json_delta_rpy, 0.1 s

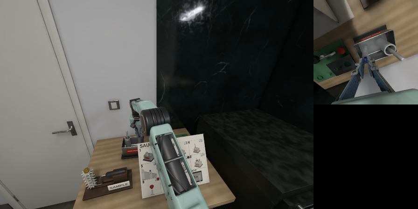R 731 90 171, 17 -3 -99, 19 98 0, 13. Base. Camera 10 115 754, 88 -20 -43, -22 -98 0

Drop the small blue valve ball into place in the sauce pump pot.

{"arm": {"grip": 0.17}}
